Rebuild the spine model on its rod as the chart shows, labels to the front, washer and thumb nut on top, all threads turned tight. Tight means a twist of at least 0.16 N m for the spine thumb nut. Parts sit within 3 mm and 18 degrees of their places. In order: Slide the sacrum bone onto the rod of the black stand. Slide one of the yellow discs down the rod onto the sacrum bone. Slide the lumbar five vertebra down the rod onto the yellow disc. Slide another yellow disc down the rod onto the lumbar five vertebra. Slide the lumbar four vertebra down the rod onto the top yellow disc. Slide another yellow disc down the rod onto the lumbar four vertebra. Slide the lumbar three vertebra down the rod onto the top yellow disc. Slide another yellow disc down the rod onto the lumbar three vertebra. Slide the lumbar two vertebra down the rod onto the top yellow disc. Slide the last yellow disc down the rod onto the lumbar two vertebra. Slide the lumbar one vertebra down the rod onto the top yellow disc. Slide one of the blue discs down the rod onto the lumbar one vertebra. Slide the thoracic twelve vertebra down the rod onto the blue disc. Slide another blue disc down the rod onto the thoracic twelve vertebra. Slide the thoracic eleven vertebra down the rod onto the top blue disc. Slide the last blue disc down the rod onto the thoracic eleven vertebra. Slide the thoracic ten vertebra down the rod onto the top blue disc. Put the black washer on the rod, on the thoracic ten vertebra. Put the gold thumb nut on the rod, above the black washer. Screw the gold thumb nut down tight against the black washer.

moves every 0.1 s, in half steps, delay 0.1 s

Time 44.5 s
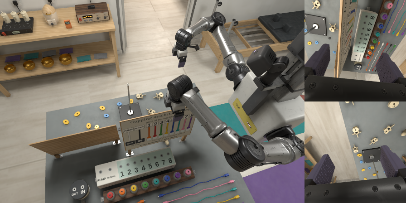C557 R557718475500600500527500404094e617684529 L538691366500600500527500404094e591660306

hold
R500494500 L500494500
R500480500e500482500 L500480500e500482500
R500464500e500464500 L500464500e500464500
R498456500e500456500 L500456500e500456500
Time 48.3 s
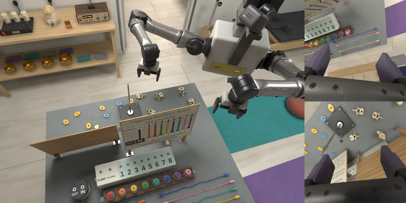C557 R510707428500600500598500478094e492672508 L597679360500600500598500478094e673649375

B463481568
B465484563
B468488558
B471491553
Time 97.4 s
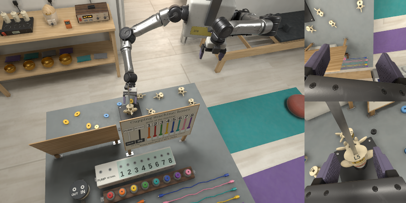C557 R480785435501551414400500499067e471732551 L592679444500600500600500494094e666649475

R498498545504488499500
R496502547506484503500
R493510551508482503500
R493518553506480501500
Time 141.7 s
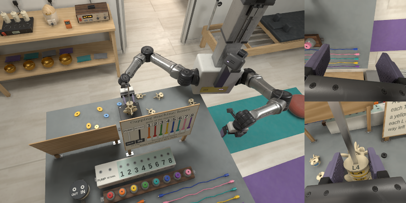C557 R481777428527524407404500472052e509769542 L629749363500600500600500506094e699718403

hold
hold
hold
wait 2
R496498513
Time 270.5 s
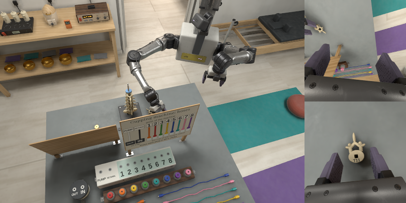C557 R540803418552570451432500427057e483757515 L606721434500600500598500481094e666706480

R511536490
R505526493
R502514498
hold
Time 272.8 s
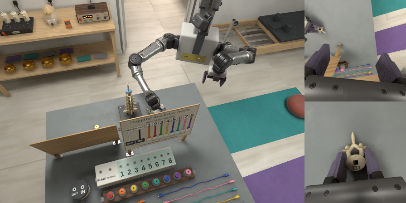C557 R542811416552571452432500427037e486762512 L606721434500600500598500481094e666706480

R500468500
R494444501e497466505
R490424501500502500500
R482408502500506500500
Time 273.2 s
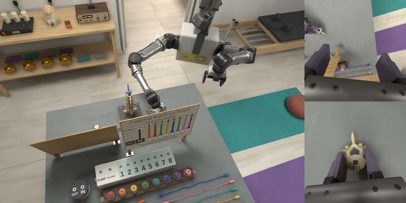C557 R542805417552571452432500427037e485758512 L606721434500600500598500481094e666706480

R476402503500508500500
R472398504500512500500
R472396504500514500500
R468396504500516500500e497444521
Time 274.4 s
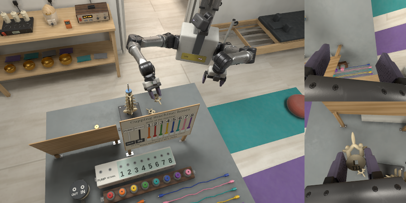C557 R522739420536571439414501450037e485726524 L606721434500600500598500481094e666706480

R445412510500516500500
R431424513500516500500
R417438515500516500500
R405460517498516500500
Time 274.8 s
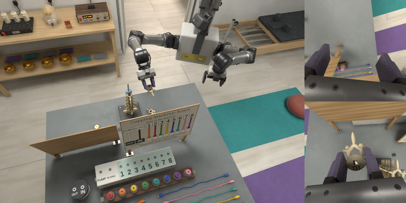C557 R510720422528571435408500461037e488719526 L606721434500600500598500481094e666706480

R401480517498514500500e488496518
R407496517500512500500
R419504515500510500500
R441508510
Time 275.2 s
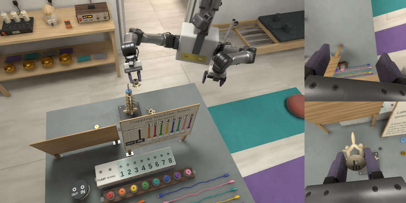C557 R490714426521571432404500470037e486718530 L606721434500600500598500481094e666706480

R463506507500502502500
R482504502
R494502501500502500500
hold
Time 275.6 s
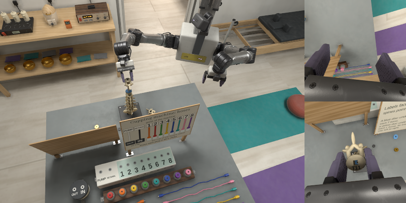C557 R480715428519571432404500473037e484720531 L606721434500600500598500481094e666706480

hold
R500508500
R500516500
R500520502
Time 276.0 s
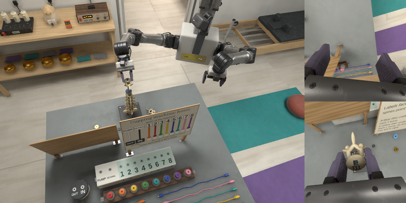C557 R480716428519571432404500474037e484720531 L606721434500600500598500481094e666706480

R502516502
R502512500
R500510498
hold
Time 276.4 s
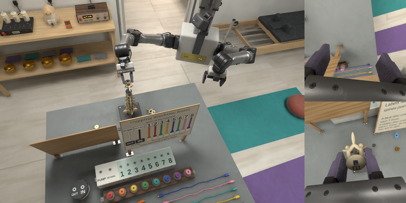C557 R481720428519571432404500474037e482722532 L606721434500600500598500481094e666706480

R500502500
hold
hold
R500512500
R500526500
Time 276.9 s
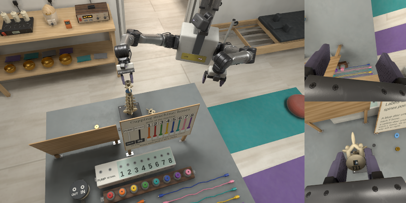C557 R481720428519571432404500474037e481723532 L606721434500600500598500481094e666706480

R500540500
R500546502
R500546500
R500542500
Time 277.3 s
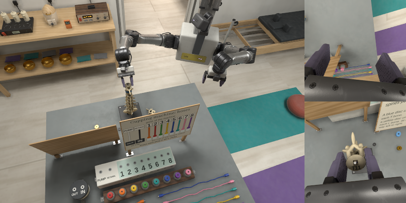C557 R481728428519571432404500474037e478726535 L606721434500600500598500481094e666706480

R500534500
R500522500
hold
R500502500
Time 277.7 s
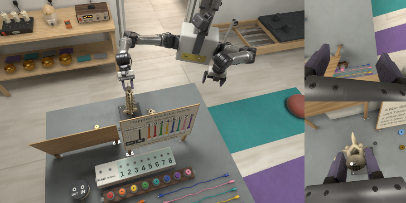C557 R481736428519571432404500474037e476730536 L606721434500600500598500481094e666706480

hold
hold
R500500500500500500517
hold
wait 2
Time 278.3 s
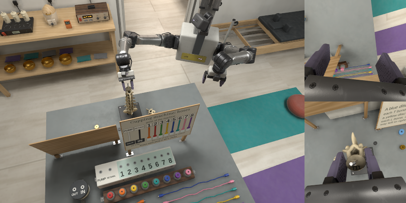C557 R481736428519571432404500474042e476730536 L606721434500600500598500481094e666706480

hold
hold
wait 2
R497496506e499492508
R494490517
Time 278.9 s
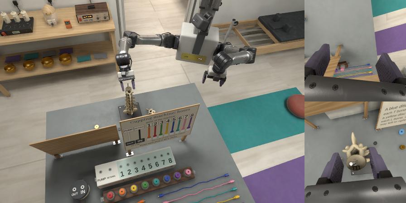C557 R481736428519571432404500474054e476730536 L606721434500600500598500481094e666706480

R483486535
R469490551
R449504557498504500500
R431524554496508501500
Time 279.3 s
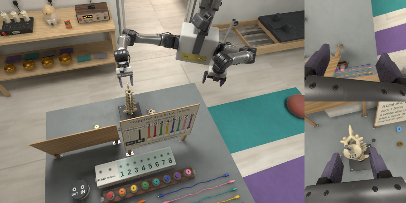C557 R477734435519571432404500474054e473730543 L606721434500600500598500481094e667706480

R420542547494510499500
R419552539494514497500
R418560533494516497500
R419564529492516499500
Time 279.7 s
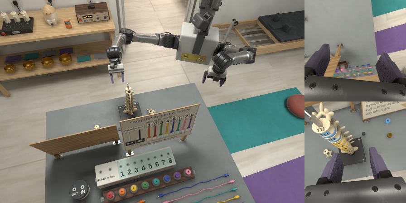C557 R460742445514567427402500482054e466738555 L606721434500600500598500481094e667706480

R419564529492516499500e483538541
R419564529492516499500e487532538
R417564527492516501500e490532534
R417564527492516501500e492532527
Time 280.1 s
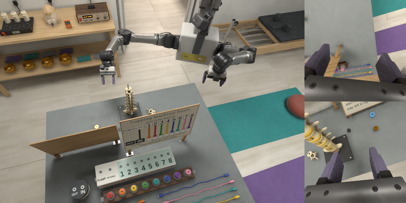C557 R442756452505563422400500493054e462746564 L606721434500600500598500481094e667706480

R419562527490516499500e493530525
R419564527490516499500
R419564529492516501500
R419564529492516501500
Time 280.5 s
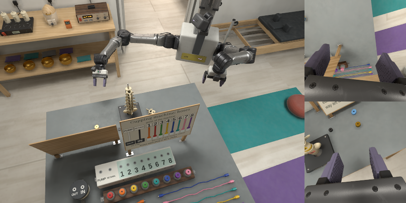C557 R424770458496557418400500506054e461753569 L606721434500600500598500481094e666706480

R423560527492514501500
R433552523494512503500
R446542517496508503500
R463528511498504500500
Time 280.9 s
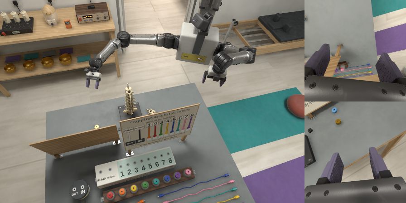C557 R408783464486553416401500516054e460758570 L606721434500600500598500481094e666706480

R479516507498502500500
hold
hold
hold
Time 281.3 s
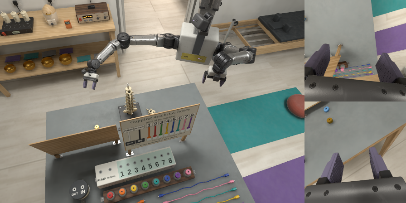C557 R402787465485551416402500518054e460760568 L606721434500600500598500481094e666706480

hold
B502501500
B508504500
B517509499
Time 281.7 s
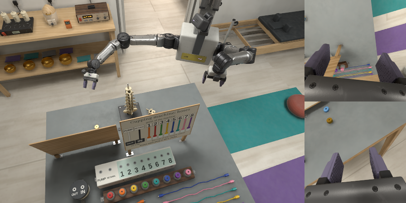C557 R403787465485551416402500518054e460759568 L606721434500600500598500481094e666706480

B527514499
B536517499
B542521499
B548525498
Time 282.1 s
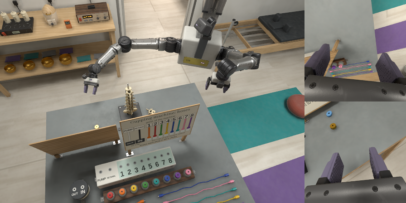C557 R406787452484551416402500518054e463759557 L610721420500600500598500481094e669706468

B553526498
B557528498
B559530498
B560531498
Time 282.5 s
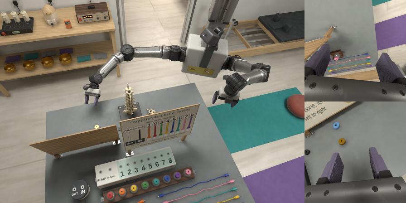C557 R412787427484551416402500519054e470759533 L616721394500600500598500480094e676706443

B559530498
B557529498
B554528498
B550526498
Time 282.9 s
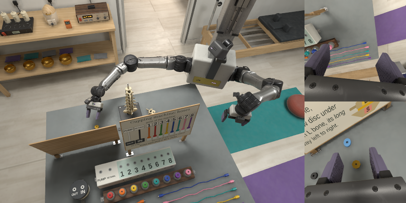C557 R420787400483551416402500519054e478759506 L623721366500600500598500480094e683706414

B544523498
B537519499
B529515499
B521511499
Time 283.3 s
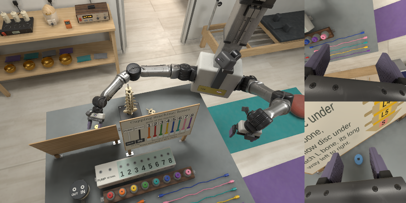C557 R425787381483551416402500520054e484759485 L628721346500600500598500479094e688706393

B513506499
hold
hold
hold
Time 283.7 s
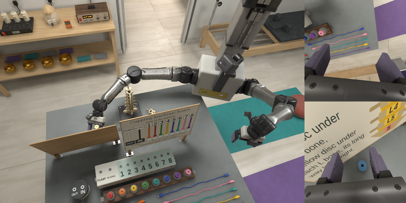C557 R426787377483551416402500520054e486759479 L629721341500600500598500479094e690706386

hold
hold
R500500498
hold
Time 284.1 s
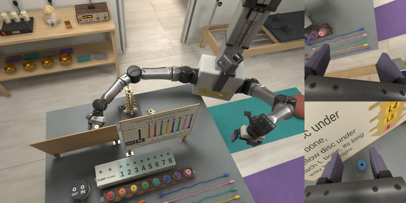C557 R426787377483551416402500520054e486759479 L629721342500600500598500479094e690706386

hold
hold
R499508508500500500488
R500516518
R499530520
